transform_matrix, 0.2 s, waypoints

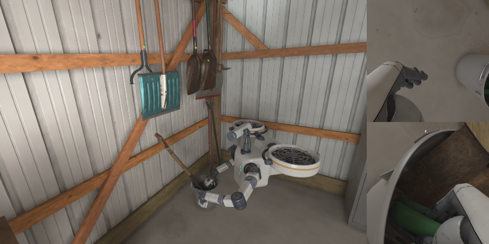R 228 -395 213, -23 -30 -93, 96 11 -27, 4, tips 15 31 124, 23 52 126, 4 46 121, -12 47 122, -26 52 109. L 381 41 472, -59 -72 -36, -50 -1 86, 96, tips 15 12 123, 21 -106 124, 4 -106 125, -13 -107 122, -28 -104 102. Camera 675 1233 1533, -12 -94 -31, -99 14 -5
right matrix: -0.179 0.957 -0.226 0.228 0.948 0.107 -0.298 -0.395 -0.261 -0.268 -0.927 0.213; gripper: 0.004; thumb: 0.015 0.031 0.124; index: 0.023 0.052 0.126; middle: 0.004 0.046 0.121; ring: -0.012 0.047 0.122; little: -0.026 0.052 0.109
left matrix: 0.630 -0.504 -0.591 0.381 -0.690 -0.013 -0.724 0.041 0.357 0.864 -0.356 0.472; gripper: 0.096; thumb: 0.015 0.012 0.123; index: 0.021 -0.106 0.124; middle: 0.004 -0.106 0.125; ring: -0.013 -0.107 0.122; little: -0.028 -0.104 0.102

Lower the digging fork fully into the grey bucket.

right matrix: -0.164 0.957 -0.238 0.221 0.954 0.092 -0.285 -0.396 -0.251 -0.273 -0.929 0.210; gripper: 0.008; index: 0.023 0.059 0.128; middle: 0.005 0.055 0.122; ring: -0.012 0.054 0.122; little: -0.039 0.061 0.111
left matrix: 0.631 -0.508 -0.586 0.381 -0.686 -0.013 -0.728 0.041 0.362 0.861 -0.357 0.472
